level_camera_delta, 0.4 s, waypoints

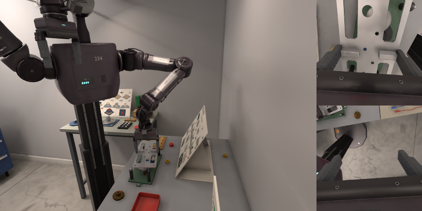R -299 16 561, 0 100 0, -29 0 -96, 110. L -86 500 803, 0 100 0, -100 0 6, 103. Base. Camera 622, -2 30 95, 100 5 0

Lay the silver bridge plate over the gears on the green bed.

R499500500501500500500 L488509521500518500490 B500500500
